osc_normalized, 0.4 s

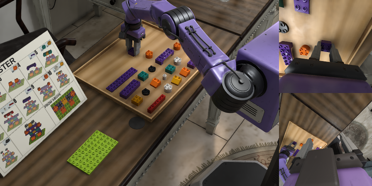R 594 -303 301, 0 0 -100, -52 -85 0, 94. L 648 102 26, 0 1 -100, 99 14 0, 30. Camera -311 977 1069, 51 -49 -71, -69 -73 0

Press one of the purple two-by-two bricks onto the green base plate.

[0.000, 0.000, 0.000, 0.000, 0.000, 0.000, -1.00, -0.061, 0.109, 0.196, 0.000, 0.000, 0.000, 0.98]
